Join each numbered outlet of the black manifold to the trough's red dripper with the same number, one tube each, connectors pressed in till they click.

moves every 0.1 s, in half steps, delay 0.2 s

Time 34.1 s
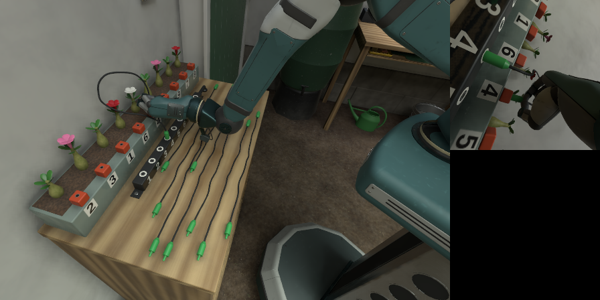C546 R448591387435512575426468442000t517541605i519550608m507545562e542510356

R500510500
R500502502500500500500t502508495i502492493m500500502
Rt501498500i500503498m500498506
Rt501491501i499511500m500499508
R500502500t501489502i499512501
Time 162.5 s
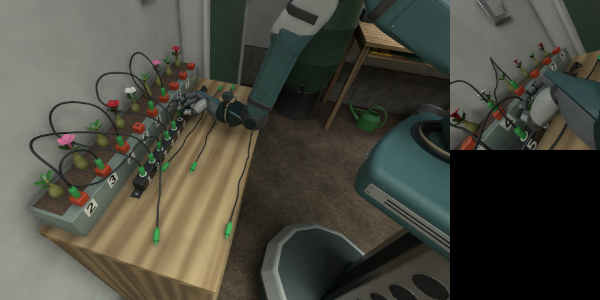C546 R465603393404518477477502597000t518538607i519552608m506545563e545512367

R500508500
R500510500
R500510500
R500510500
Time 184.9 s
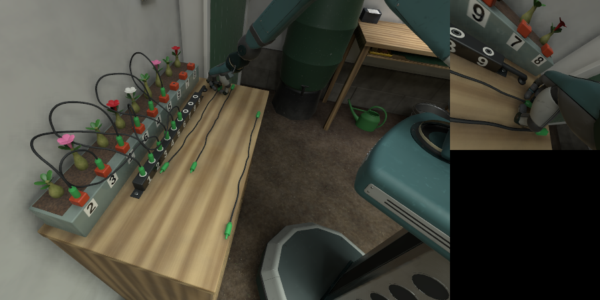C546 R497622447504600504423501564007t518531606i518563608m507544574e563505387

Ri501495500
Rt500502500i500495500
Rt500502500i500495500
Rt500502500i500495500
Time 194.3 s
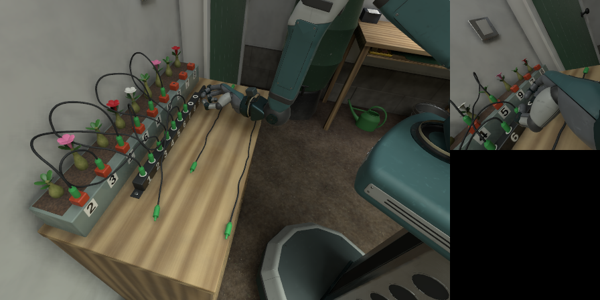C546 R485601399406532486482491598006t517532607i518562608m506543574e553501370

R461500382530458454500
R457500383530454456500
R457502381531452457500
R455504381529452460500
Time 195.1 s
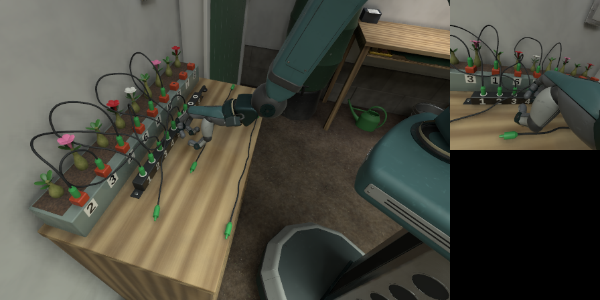C546 R474605352459587472422483560006t517532607i518562608m506543574e558487345

R454514388530446470500
R457518393526448473500
R468534421520462481500
R482550453512478489500
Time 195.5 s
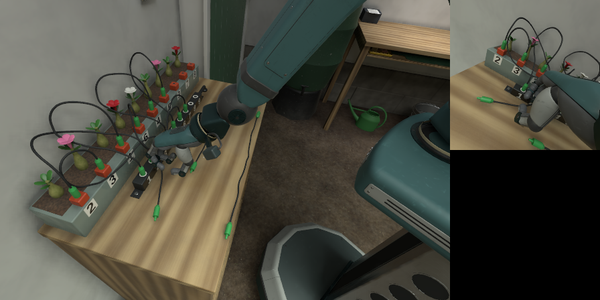C546 R466608330490598483403494523006t517532607i518562608m506543574e554490335

R493538479505490495500
R498516490
hold
hold
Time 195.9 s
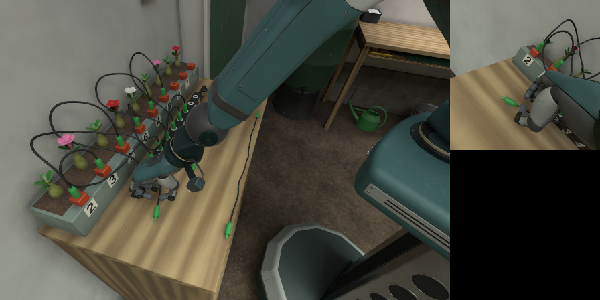C546 R463616322500600490400501507006t517532607i518562608m506543574e549496332

R500514502
R502528501
R502534501
R500526500
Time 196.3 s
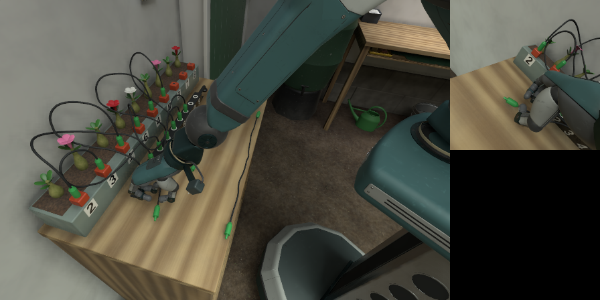C546 R463618322500599490400501507006t517532607i518562608m506543574e547498332

R500514500
hold
R500500500
Rt500504500i500495500
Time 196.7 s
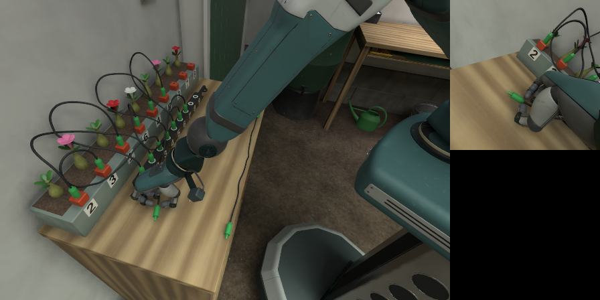C546 R463622322500599490400501507006t517532607i518562608m506543574e546500332

hold
Ri501495500
Rt500502500i501495500
Rt500502500i501495500
Ri500495500
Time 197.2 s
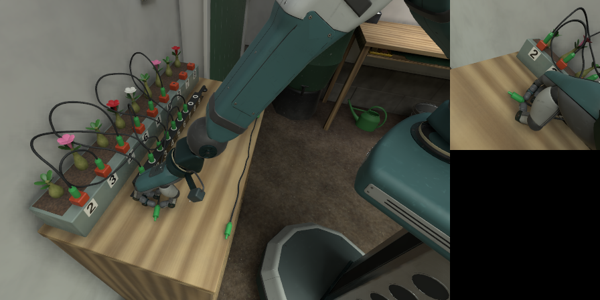C546 R463622322500599490400501507000t518535607i518558608m506543574e546500332

Rt500499499i500498499
Rt501504497i501494497m500500498
Rt501506496i502493496m500500497
Rm500500497
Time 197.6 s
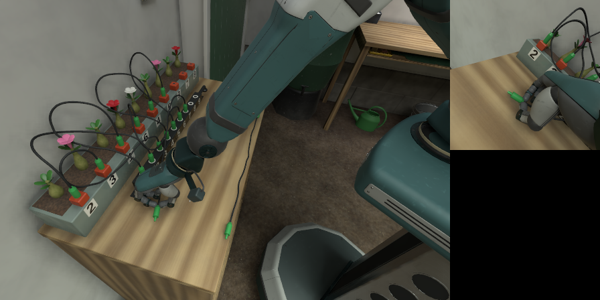C546 R463622322500599490400501507000t517536607i519554608m506543574e546500332

Rm500500497
Rt501506498i500494497m500500497
Rm500500497
R500496500m500500497
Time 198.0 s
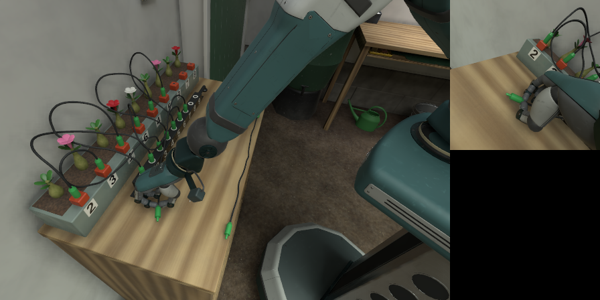C546 R463622322500599490400501507000t518537606i521552608m506543570e546500332

R500474500t501507497m500500497
R503448505500500502500m500500497
R514434532506496509500m500500497
R525434562514492515500i501494496m500501498
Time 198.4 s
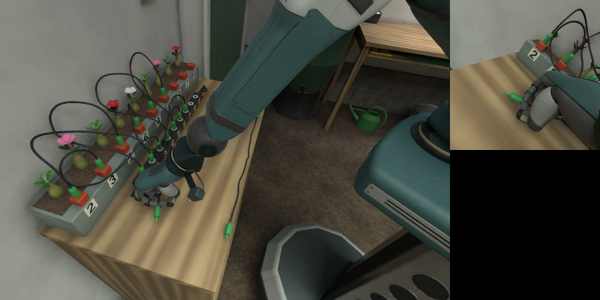C546 R463619322500599490400500507000t518537606i519552608m506543566e548497332

R533442587521490518500m500501498
R538448598525490519500t501507497i502493496
R539452602529492520500t501509496i502492495m500501499
R542454603531492519500t501510495i501490494
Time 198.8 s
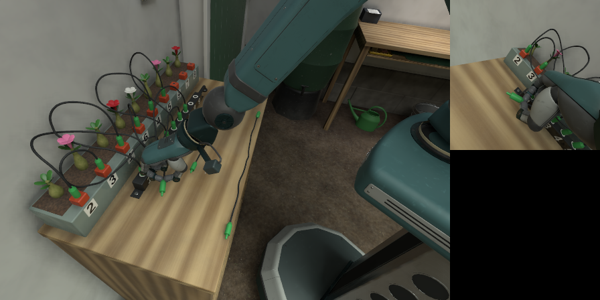C546 R468606336489599501401489501000t518537606i519552608m506544563e558486339

R540456605533494517500t501512494i500489493
R540460605535496516500t502513493i502488492
R539464608535498516500t502514492i502487491
R539466608536500514500
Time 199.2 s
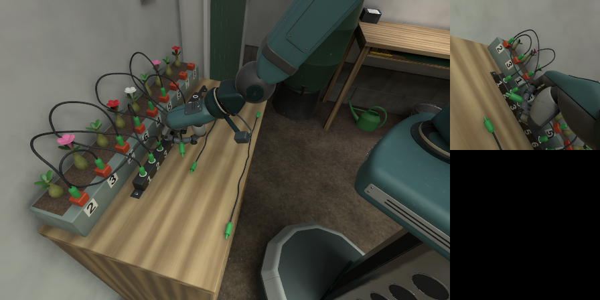C546 R476596358475594522403476492000t518538606i520551608m506545563e567479345

R538468612540502511500t502513493i503488492
R538472612542502510500
R538478612542504510500
R536482613543506508500
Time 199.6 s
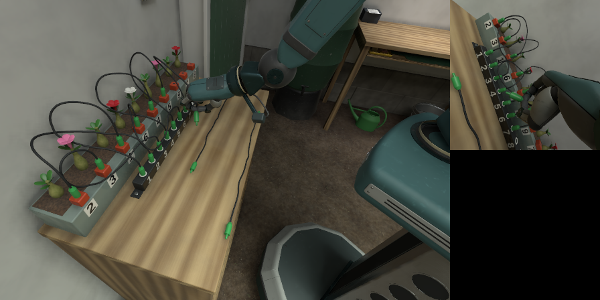C546 R483588381466582546406469484000t518540605i519550607m506545563e572477351

R536484615545508506500i503487491
R535486617544510504500
R532488616546510501500
R524490614547510499500
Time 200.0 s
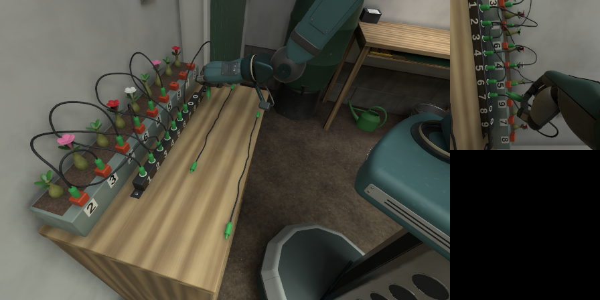C546 R490584404464562570407470479000t518540605i519550607m506545563e572479359

R491494605551506498500
R452498592555500497500
R418504567555496497500
R398506546549492498500
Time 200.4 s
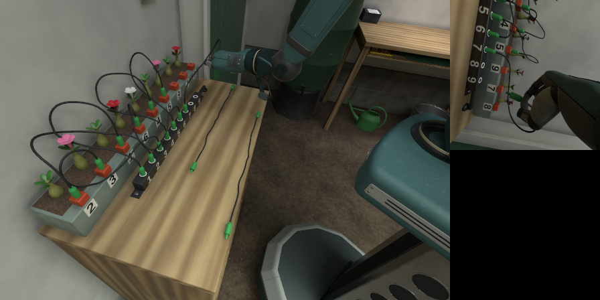C546 R491581427468534588406479474000t518540606i519550607m506545563e566488370

R398512529539492499500
R411520522526494498500
R431526513514496499500
R448526507
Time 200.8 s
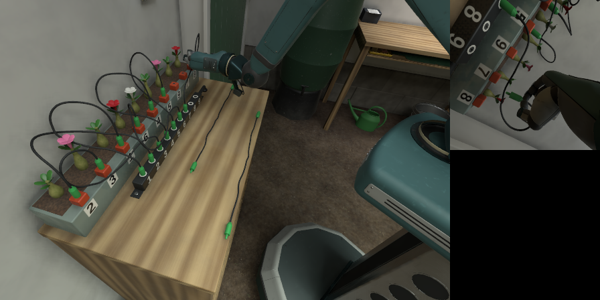C546 R472582437465505593407490465000t518540606i519550607m506545563e555503375

R469516501
R487506497t501512493i502489492
Rt501508496i502492495
R499500496500500500500t500506497i501494497
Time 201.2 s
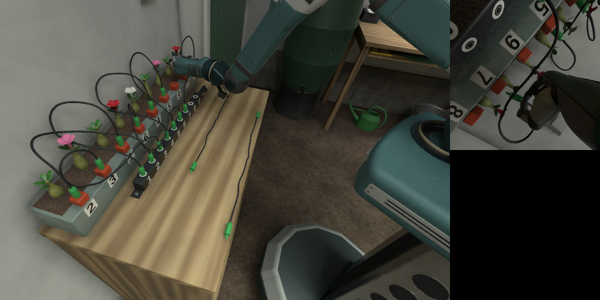C546 R463586440463501593407492463000t518540606i519550607m506545563e551509376

hold
hold
hold
R502498501492500500500
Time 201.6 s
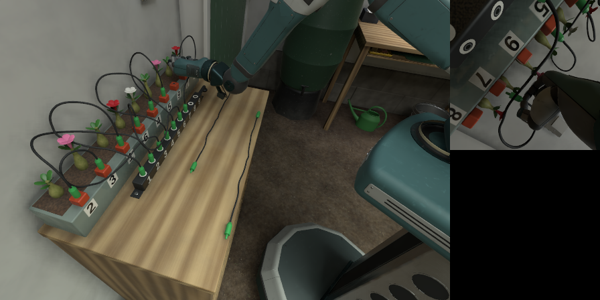C546 R462586439463501593407492463000t518540606i519550608m506545563e551510376

R505498503484500500500
R507498504479502499500
R505500505477502499500
R503500505477502499500
